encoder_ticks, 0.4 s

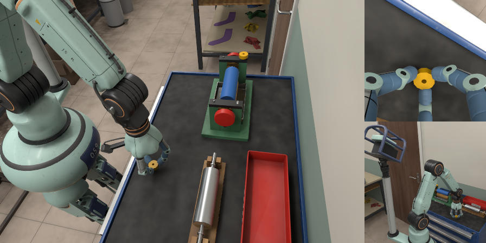R joints 22 17 125 3 33 -104, 365 -146 986, 2 -1 -100, 18 98 0, 22, tips 0 -20 146, 15 9 146, -17 10 147. Torso joints 318. Base. Camera 542 -523 1572, -13 67 -74, 99 6 -12
2296,2241,3472,2084,2418,862,22,0,-20,146,15,9,146,-17,10,147,318,0,0,2048

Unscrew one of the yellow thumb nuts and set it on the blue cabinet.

2296,2252,3475,2090,2401,852,7,0,-11,142,5,1,141,-5,2,141,318,0,0,2048
